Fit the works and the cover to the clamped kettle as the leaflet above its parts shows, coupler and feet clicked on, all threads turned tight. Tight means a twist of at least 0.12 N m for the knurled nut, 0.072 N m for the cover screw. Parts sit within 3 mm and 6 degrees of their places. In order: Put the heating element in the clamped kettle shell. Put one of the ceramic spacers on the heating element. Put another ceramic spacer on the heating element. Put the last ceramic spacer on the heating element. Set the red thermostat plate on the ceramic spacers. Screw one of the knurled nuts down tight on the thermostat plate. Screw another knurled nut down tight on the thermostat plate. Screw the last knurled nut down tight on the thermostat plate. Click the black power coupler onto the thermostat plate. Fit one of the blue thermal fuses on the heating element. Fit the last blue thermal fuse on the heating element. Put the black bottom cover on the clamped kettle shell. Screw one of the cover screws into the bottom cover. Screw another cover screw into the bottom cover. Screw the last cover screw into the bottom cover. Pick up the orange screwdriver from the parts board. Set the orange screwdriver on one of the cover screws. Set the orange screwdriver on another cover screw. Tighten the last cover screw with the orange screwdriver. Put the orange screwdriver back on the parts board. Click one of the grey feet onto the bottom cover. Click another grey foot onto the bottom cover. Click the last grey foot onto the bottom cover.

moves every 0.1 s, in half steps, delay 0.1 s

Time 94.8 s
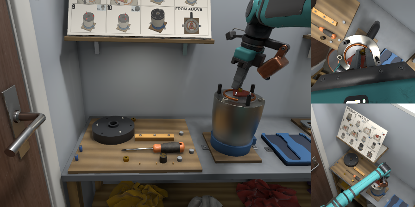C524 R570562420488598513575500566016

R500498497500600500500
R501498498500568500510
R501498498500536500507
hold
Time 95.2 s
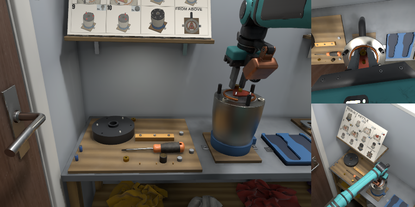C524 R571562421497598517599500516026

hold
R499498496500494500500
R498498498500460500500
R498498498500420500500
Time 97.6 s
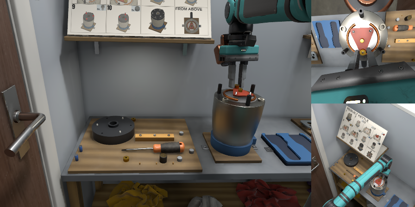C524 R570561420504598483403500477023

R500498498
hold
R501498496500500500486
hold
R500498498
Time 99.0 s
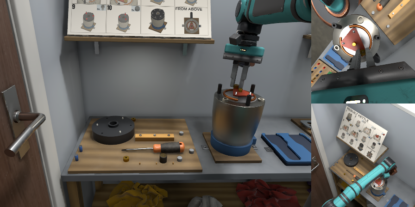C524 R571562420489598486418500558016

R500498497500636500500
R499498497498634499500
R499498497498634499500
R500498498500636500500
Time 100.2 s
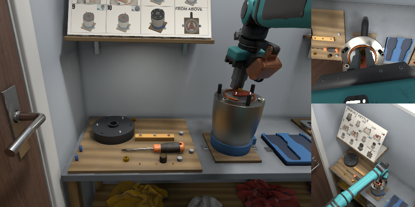C524 R571562420496599517596500526016

hold
hold
R498498498500488500500
R498498498500452500500
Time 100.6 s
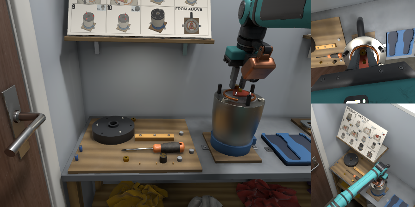C524 R571562420498599517599500512023

R498498498500412500500
R500498498500384502500
R501498498499372502500
R501498498500370500500
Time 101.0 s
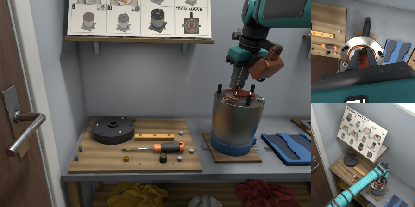C524 R570562420492599515587500549023

R498498499500368500500
R499498498502370499500
R499498498500368500500
R499498498500368500500
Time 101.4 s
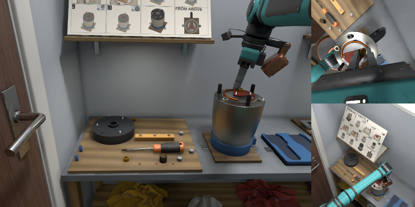C524 R571562420484599505530500595023

R500498498500368500500
R500498498500370500500
R501496498499370502500
R501498498499370502500
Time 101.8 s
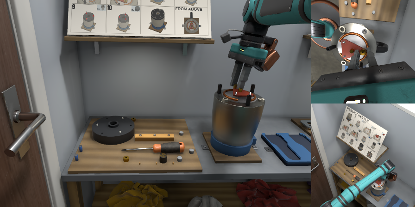C524 R570562420485599492456500590023

R500498497499368502500
R500498497500368500500
R501498497500372500500
R499498498500390500500
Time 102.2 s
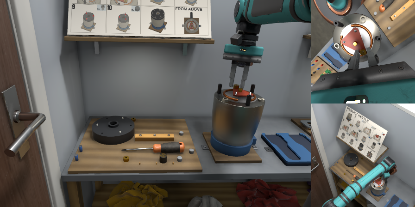C524 R571561420494598483406500535023

R500498498500414500485
R500498498500448500500
R500498498
hold
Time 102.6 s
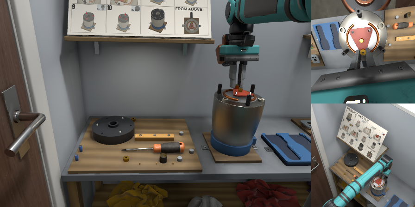C524 R571562420504598483402500480016

R500498498500508500500
R500498498502548500500
R500498498502590500500
R500498498502622500500
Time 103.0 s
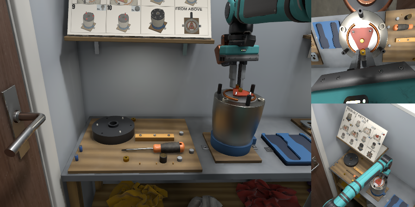C524 R571562420503598483401500484016

R500498498500632500500
R500498498500636500500
R499498498500636500500
R501498497500636500500
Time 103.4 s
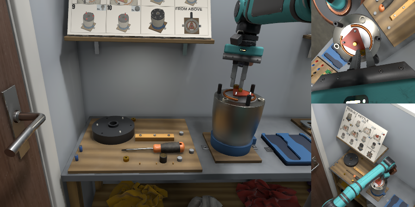C524 R570562420491598485415500553016

R500498497500634500500
R500498497500634500500
R501498498500636500500
R500498498500636500500
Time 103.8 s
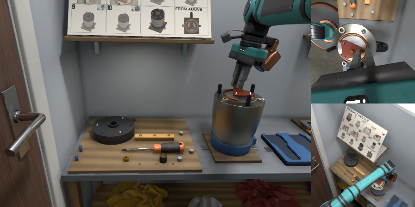C524 R570562420483598496477500597016

R500498498500636500500
R500498498500632500500
R499498498500630500500
R499498498500630500500
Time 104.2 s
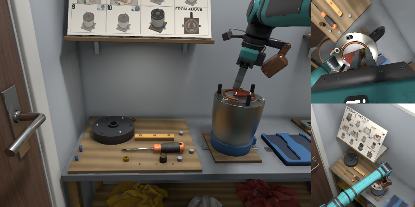C524 R570562420485598509553500585016

R500498497500626500500
R500496497500602500500
R501496498500572500500
R501496498500540500500
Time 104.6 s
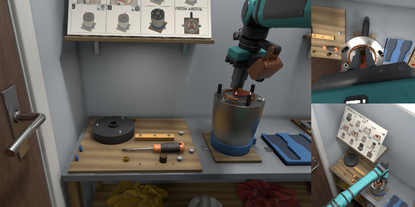C524 R571562420495599516595500530016

hold
hold
hold
hold
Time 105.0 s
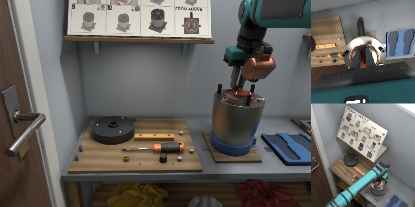C524 R571562420498599517599500513016

R500496498502502500510
R500496498502502500507
hold
R500498498500500500500
R500500498500482500500
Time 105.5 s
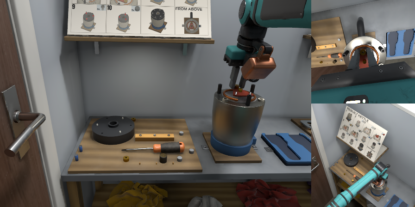C524 R571561420498598517599500513023

R500500498500444500500
R498498498500406500500
R498498498500380500500
R499498497500372500500
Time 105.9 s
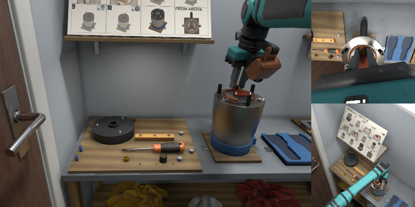C524 R571562420494598516593500536023

R501498498500370500500
R500498497500370500500
R499498498500368500500
R499498498500368500500
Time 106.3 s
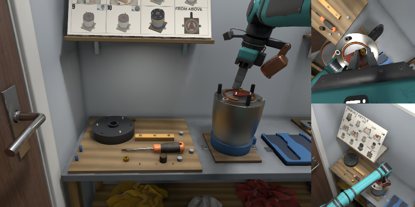C524 R571561420484598507544500590023

R499498498500368500500
R500498498500368500500
R500498498500368500500
R501498498502370501500
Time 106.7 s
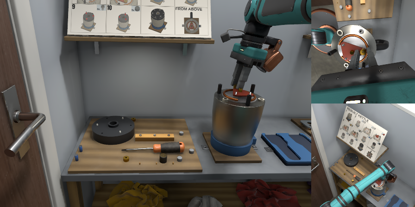C524 R571562420484599494470500595023

R501498498500370500500
R500498497500370500500
R499498498500368500500
R499498498500376500500
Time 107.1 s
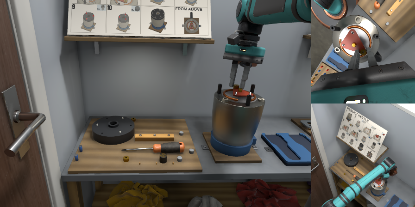C524 R571562420492599485413500549023

R499498498500392500500
R500498498500420500486
R500498498500454500500
R500498498500480502500
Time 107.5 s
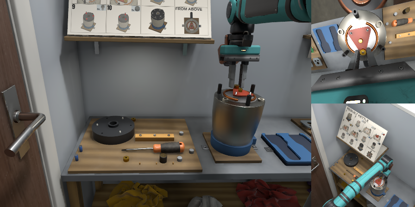C524 R571562420503599483401501486017

hold
R500498498500514502500
R500498498500556500500
R500498498500598500500
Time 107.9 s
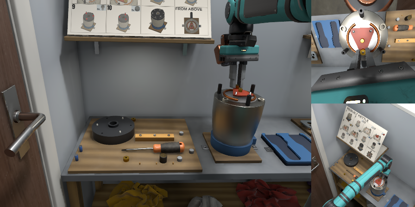C524 R571562420504599483402500478016

R500498498500626500500
R500498498500636500500
R500498498500638498500
R499498498499638498500
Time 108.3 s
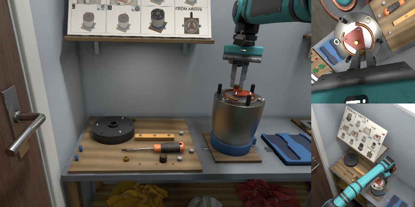C524 R570562420493598484407499538017

R501498497499638498500
R500498497500636500500
R499498497500636500500
R501496498498638499500
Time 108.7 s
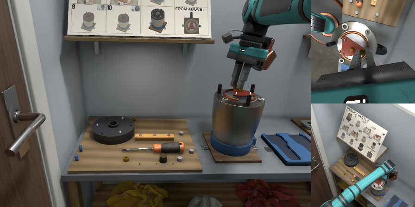C524 R570562420484598494462500592016

R500496498500636500500
R500496498500624500500
R500496498500596500500
R501496497500562500500
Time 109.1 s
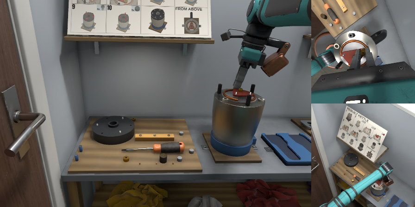C524 R570562420484598507537500593016

hold
R501496497500512500500
hold
hold
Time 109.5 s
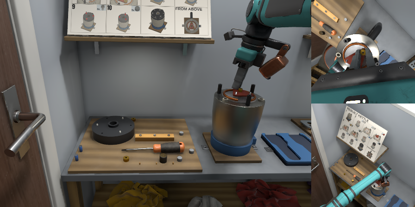C524 R570562420486599511561500580016

hold
R500496497500500500510
R500496497500500500507
hold
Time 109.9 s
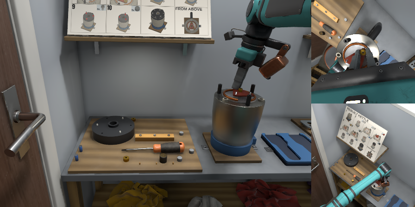C524 R571562420486598511561500579026

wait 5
R499500498
hold
hold
R499498498
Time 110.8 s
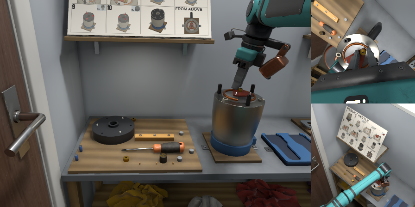C524 R570562420486598510561500579023

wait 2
R499490498
R500480497
R498464491501498502500
R494456482503492500500
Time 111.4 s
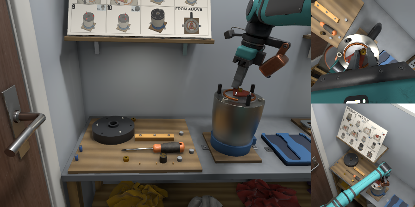C524 R570560420486598511561500579023

R485460464504482502500
R476470448507470502509
R465486437507462503500
R455500436507456503500
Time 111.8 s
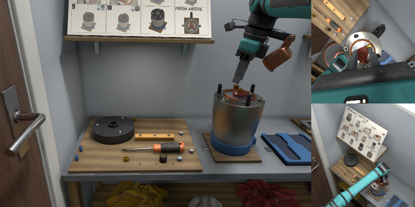C524 R568554415484598511552499586032

R441516444505450502500
R429532454502444499500
R415546465500438496500
R404558473498432492500
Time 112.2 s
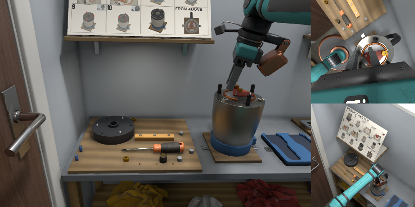C524 R558557406481598509525496597032

R397562474498430492500
R393566477497430490500
R392566478500430490500
R392566479501428490500
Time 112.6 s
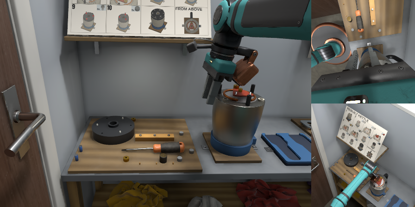C524 R541568402485599501485497599032

R392566480502428490500
R393566479502428492500
R394566477503428493500
R394564476504428493500
